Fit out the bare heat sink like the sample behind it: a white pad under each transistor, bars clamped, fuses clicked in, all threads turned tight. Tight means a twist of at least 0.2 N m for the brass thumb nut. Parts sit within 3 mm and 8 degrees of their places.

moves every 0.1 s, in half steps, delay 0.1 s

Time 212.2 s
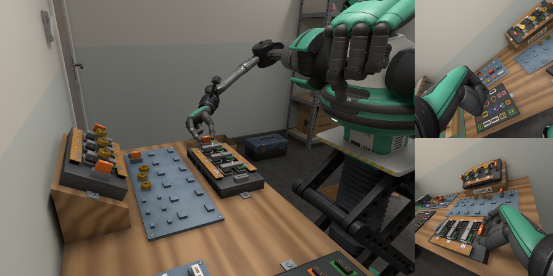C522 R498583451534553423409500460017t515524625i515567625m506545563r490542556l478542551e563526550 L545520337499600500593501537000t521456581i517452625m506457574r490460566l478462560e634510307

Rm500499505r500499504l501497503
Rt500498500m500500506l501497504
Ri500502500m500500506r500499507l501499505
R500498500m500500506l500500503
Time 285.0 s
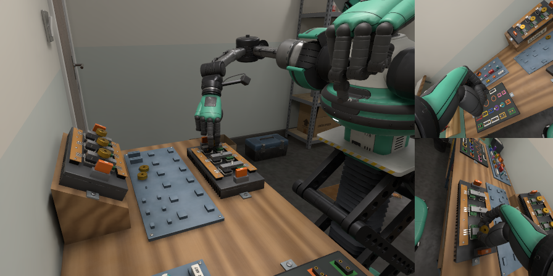C522 R505580439500600503483503401012t518535623i524557625m507567626r490541560l478541555e541521538 L546520337498600500593502537000t521456581i517452625m506457574r490460566l478462560e634510307

Rt497515494m498480491
hold
Rt497510497i499497499m500486495
Rt500502499i500499499m500497499
Rt500499500i500501500m500501500
Rt500499500i500502500m500501500
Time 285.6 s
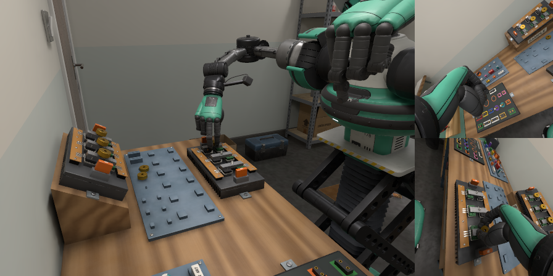C522 R505580439500600503480503402009t521538623i524556624m507567626r490542559l479541554e542521538 L546520337498600500593502537000t521456581i517452625m506457574r490460566l478462560e634510307

Rt499498500i499502500m500501500
Rt499497500i499502500m500501500
Rt498491501i500509500m500505499r500500502l500500502
Rt495486501i499511499l500499503
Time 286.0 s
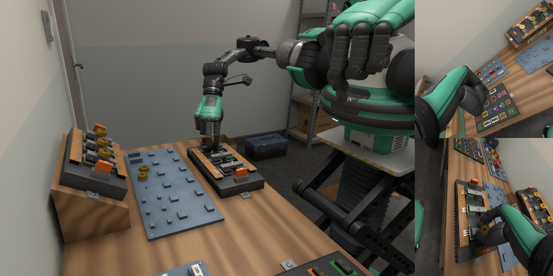C522 R504580440500600503480503402016t522535623i524562625m506570627r490542559l479541554e542521538 L545520337499600500593502537000t521456581i517452625m506457574r490460566l478462560e634510307

Rt493485501i499512499m500503499l500499504
Rt495492501i499508500m500499499r500500502l500499503
Rt498498501i500501501l500499502
Ri500498501m500498500r499500502
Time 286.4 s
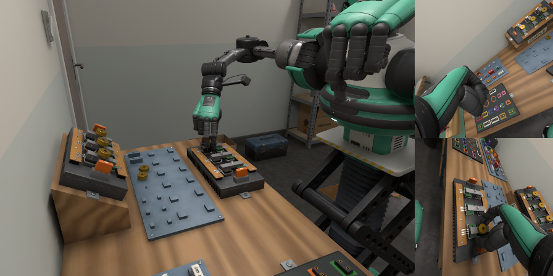C522 R503580440499600503479503402039t516520624i523575624m507574626r490542562l479539558e542521538 L545520338499600500593501537000t521456581i517452625m506457574r490460566l478462560e634510307

Rr499500502l500500501
Ri500498500
R500500500
R498500499499494502500t500501500m500499500r500499501
R498498496496474502500i500499500
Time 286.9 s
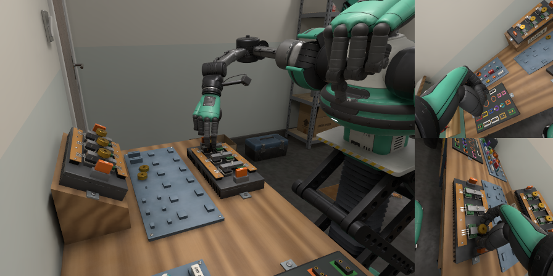C522 R503580440499600503479503402036t515521625i523572625m506572625r489542564l478539559e542521538 L545520337499600500593501537000t521456581i517452625m506457574r490460566l478462560e634510307

R498498496496450499500
R497500497498424499500r500499501
R497500497498404499500e447486448
R498500499498394499500
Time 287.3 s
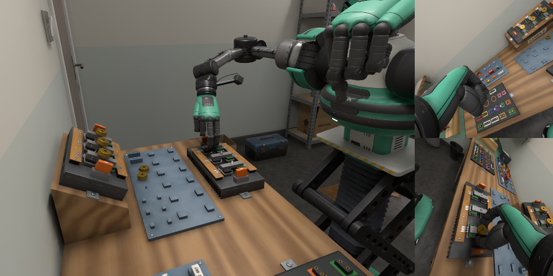C522 R503580439499600501513501401034t515522625i523571625m506571625r490541565l478539559e538520535 L545520338499600500593501537000t521456581i517452625m506457574r490460566l478462560e634510307

R498498499499400502500
R499500502502418501500
R497500503503444503500t500505500i500496500m500496500e469490453
R497500503503472503500t500511500i500491500m500490500
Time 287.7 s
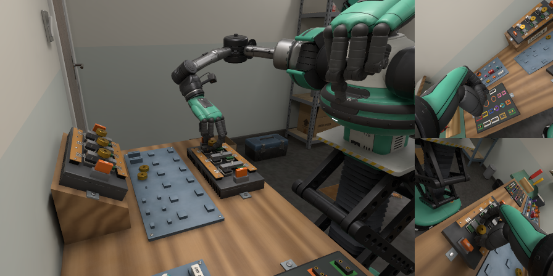C522 R503580439499600501573501432034t515522625i523571625m506571625r490540566l478539559e528519522 L545520337499600500593501537000t521456581i517452625m506457574r490460566l478462560e634510307

Rt500513500i500488500m500488500
Rt500502499i500500499m500500499l501500500
Rt501508496i499497498m500497497r500500499l501500499
Rt502521491i498491496m499492495r500500497l501500497
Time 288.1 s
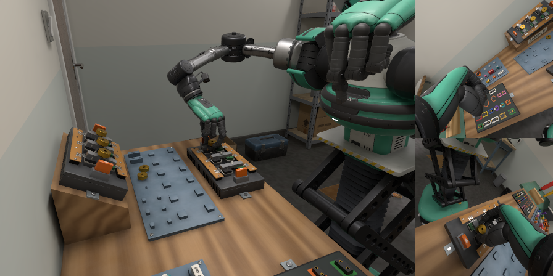C522 R503580439498600502581502442021t515530625i524566626m507565627r490540566l478539559e526518519 L545520337499600500593501537000t521456581i517452625m506457574r490460566l478462560e634510307

R499500502500500500500t503530487i498485495m499486493
Rt503527489i498484495m499486494r500500497l501500497
R502498501500510500500t504527489i498482495m500484494r500500497l501501498
R503498503502538501500m500485494l501501498
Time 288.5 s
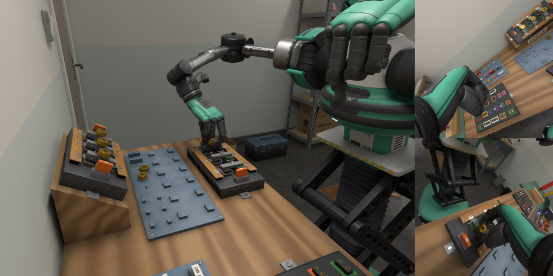C522 R502580439499600502581502442017t515533623i524566625m506565624r490540563l479539556e526518519 L545520337499600500593501537000t521456581i517452625m506457574r490460566l478462560e634510307

R502498504500564503500t504528488r500500497l500500498
R502500504499578502500t506528487i497484494l500500498
R503498503499582502500r500501497l500500498
R502498501500582500500t510528488i497486495l500501498
